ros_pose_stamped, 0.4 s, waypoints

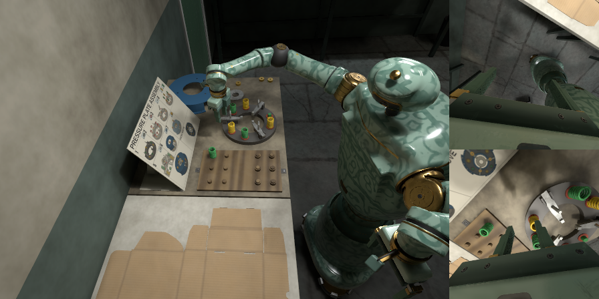R 592 -355 120, 0 0 -100, -61 -79 0, 43. L 284 378 221, 0 0 -100, 0 -100 0, 110. Base. Camera 633 543 925, -3 -66 -75, -99 14 -8
right_pose: {position: {x: 0.5920, y: -0.3549, z: 0.1204}, orientation: {x: 0.946, y: -0.323, z: -0.001, w: 0.002}}
right_gripper: {position: 0.0433}
left_pose: {position: {x: 0.2842, y: 0.3782, z: 0.2207}, orientation: {x: -1.000, y: 0.000, z: 0.000, w: 0.001}}
left_gripper: {position: 0.1100}
base: {forward: 0.0000, left: 0.0000, turn_left: 0.000}

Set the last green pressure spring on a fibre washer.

right_pose: {position: {x: 0.6531, y: -0.2376, z: 0.0861}, orientation: {x: 0.946, y: -0.323, z: 0.001, w: 0.000}}
left_pose: {position: {x: 0.2844, y: 0.3785, z: 0.2205}, orientation: {x: -1.000, y: 0.000, z: 0.000, w: 0.000}}
base: {forward: 0.0000, left: 0.0001, turn_left: 0.000}
